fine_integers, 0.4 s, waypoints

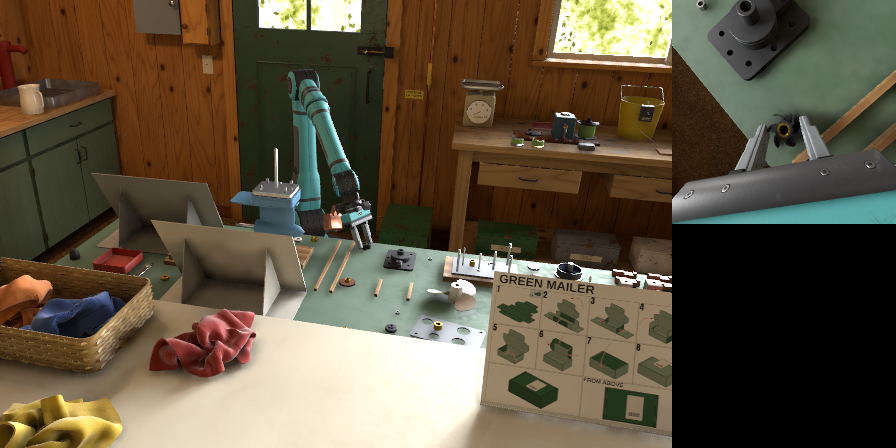R 449 313 21, 22 38 -90, 87 -49 1, 43. Base. Camera 2351 628 967, -89 -20 -41, -22 97 2
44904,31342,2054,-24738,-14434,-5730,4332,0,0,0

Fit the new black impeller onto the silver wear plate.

44961,31254,3132,-24739,-14434,-5702,3230,0,11,1
